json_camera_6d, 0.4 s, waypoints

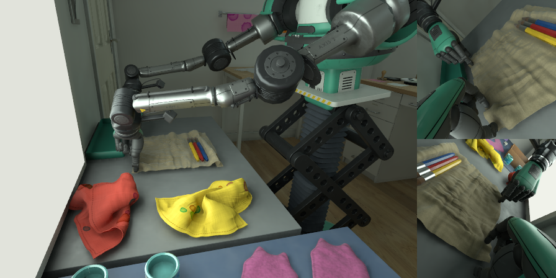R -252 -11 903, -7 92 38, 22 39 -89, 27, tips 15 18 124, 15 76 126, 6 44 74, -10 41 66, -21 39 59. L -204 70 720, -7 92 38, 22 38 -90, 16, tips 15 -25 124, 15 -69 125, 7 -43 68, -10 -40 61, -21 -40 55. Base. Camera 1089, 2 -92 -39
{"right": {"position": [-0.252, -0.011, 0.903], "rotation": [0.973, -0.021, 0.231, 0.221, 0.388, -0.894], "gripper": 0.027, "thumb": [0.015, 0.018, 0.124], "index": [0.015, 0.076, 0.126], "middle": [0.006, 0.044, 0.074], "ring": [-0.010, 0.041, 0.066], "little": [-0.021, 0.039, 0.059]}, "left": {"position": [-0.204, 0.070, 0.720], "rotation": [0.972, -0.023, 0.233, 0.224, 0.382, -0.897], "gripper": 0.016, "thumb": [0.015, -0.025, 0.124], "index": [0.015, -0.069, 0.125], "middle": [0.007, -0.043, 0.068], "ring": [-0.010, -0.040, 0.061], "little": [-0.021, -0.040, 0.055]}, "base": [0.000, 0.000, 0.000]}

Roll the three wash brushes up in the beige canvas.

{"right": {"position": [-0.251, -0.016, 0.901], "rotation": [0.973, -0.033, 0.227, 0.221, 0.390, -0.894], "gripper": 0.027, "thumb": [0.015, 0.018, 0.124], "index": [0.014, 0.076, 0.126], "middle": [0.006, 0.043, 0.074], "ring": [-0.010, 0.041, 0.066], "little": [-0.021, 0.039, 0.059]}, "left": {"position": [-0.203, 0.066, 0.718], "rotation": [0.972, -0.020, 0.234, 0.224, 0.382, -0.897], "gripper": 0.015, "thumb": [0.015, -0.026, 0.124], "index": [0.014, -0.068, 0.125], "middle": [0.007, -0.043, 0.072], "ring": [-0.010, -0.040, 0.064], "little": [-0.021, -0.039, 0.058]}, "base": [0.000, 0.000, 0.000]}
